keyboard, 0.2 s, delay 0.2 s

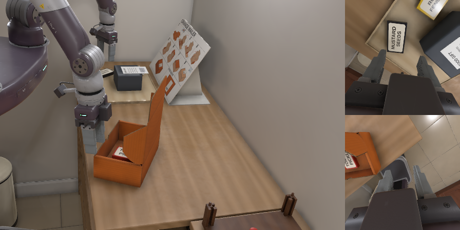R -138 574 830, 9 100 -2, -21 0 -98, 44. L -235 673 1681, -1 100 0, 73 1 -68, 66. Base. Camera 788, 5 49 87, 99 -11 0

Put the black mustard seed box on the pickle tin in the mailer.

L> a1 f1 w2
